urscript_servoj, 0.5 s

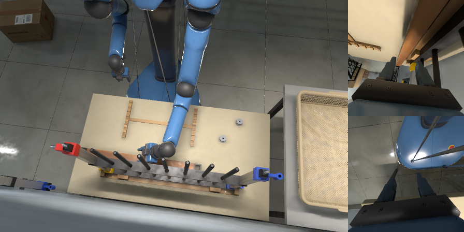R joints -5 -47 135 0 -91 0, 140 -210 638, -7 0 -100, -8 100 1, 54. L joints -9 26 70 41 -84 -75, 606 -12 707, 8 -67 -74, 99 11 1, 52. Torso joints 521. Base. Camera 819 217 2010, -33 -6 -94, -13 99 -2
servoj([-0.0842, -0.8229, 2.3533, 0.0049, -1.5969, 0.0023]) # right
rq_move(109) # right
servoj([-0.1529, 0.4611, 1.2132, 0.7096, -1.4678, -1.3136]) # left
rq_move(113) # left
set_torso([0.521])
set_base([0.000, 0.000, 0.0000])

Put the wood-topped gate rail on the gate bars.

servoj([-0.0825, -0.8225, 2.3530, 0.0054, -1.5974, 0.0006]) # right
servoj([-0.1672, 0.5707, 0.9520, 0.7301, -1.4309, -1.4878]) # left
set_base([0.000, 0.000, 0.0002])
